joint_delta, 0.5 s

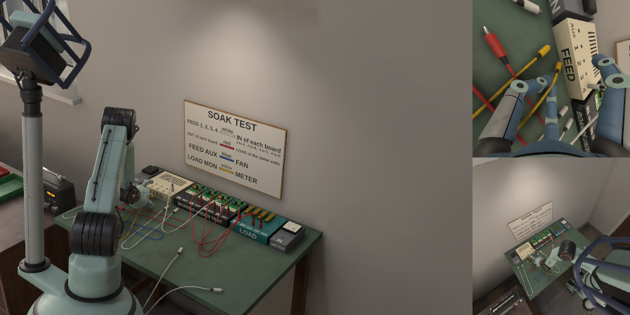R joints -37 45 113 23 -40 47, 504 347 27, 74 29 -61, 60 -69 39, 45, tips 0 -7 146, 66 38 147, -7 4 146. Torso joints 262. Base. Camera -752 -960 1131, 74 51 -45, 58 -81 3

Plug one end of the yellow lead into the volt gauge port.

R506510464504524487498t500501500i500500500m501499499 B500500500
